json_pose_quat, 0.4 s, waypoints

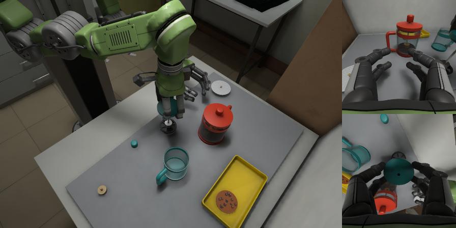R 577 2 136, 0 0 -100, -86 51 0, 54, tips 19 -35 146, 18 35 146, -18 35 146, -18 -36 146. L 581 151 86, 95 -21 -24, -21 -98 0, 36, tips 18 26 146, 18 -26 146, -18 -25 146, -18 26 146. Base. Camera 825 -265 600, -39 44 -81, 71 70 4
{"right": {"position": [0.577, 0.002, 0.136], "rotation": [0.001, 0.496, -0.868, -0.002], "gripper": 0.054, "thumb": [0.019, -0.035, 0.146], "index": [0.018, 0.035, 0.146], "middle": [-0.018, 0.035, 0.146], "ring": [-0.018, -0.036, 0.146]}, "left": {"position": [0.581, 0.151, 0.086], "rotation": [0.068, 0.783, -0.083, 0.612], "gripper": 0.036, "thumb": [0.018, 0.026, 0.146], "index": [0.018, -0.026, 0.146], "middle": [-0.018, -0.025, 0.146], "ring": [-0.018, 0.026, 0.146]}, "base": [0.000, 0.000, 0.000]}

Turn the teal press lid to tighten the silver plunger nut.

{"right": {"position": [0.577, 0.002, 0.120], "gripper": 0.039, "thumb": [0.019, -0.028, 0.145], "index": [0.017, 0.023, 0.144], "middle": [-0.019, 0.024, 0.144], "ring": [-0.019, -0.023, 0.144]}, "left": {"thumb": [0.018, 0.025, 0.146], "index": [0.018, -0.025, 0.146]}}
